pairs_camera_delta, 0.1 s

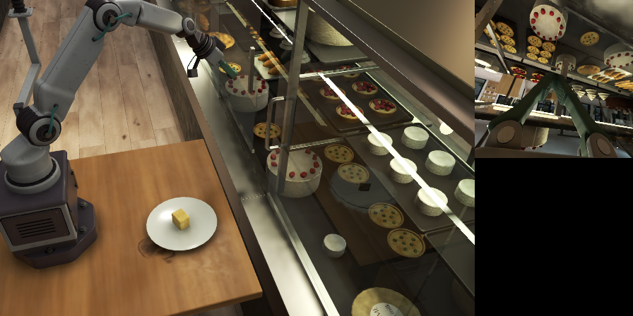R -18 -263 1284, 58 42 70, -42 -58 70, 0. Camera 1632, 2 -77 -64

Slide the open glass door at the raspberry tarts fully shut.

position x=-5 y=-35 z=+41 rotation rx=+2.0 ry=+4.1 rz=-1.8 grip=+1
